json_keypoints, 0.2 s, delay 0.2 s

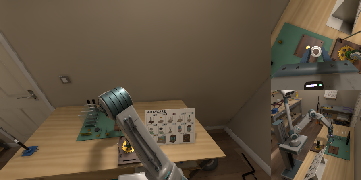R 548 220 164, 24 -43 -87, -89 -46 -1, 38. Base. Camera 12 143 811, 83 -7 -55, -9 -100 0
{"arm": {"points": [519.4, 272.1, 268.3, 573.2, 233.6, 164.1, 522.0, 206.7, 163.7]}, "base": [0.0, 0.0, 0.000]}

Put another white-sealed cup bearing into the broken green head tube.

{"arm": {"points": [437.6, 247.9, 315.5, 472.6, 193.5, 211.6, 425.6, 184.3, 211.7]}}
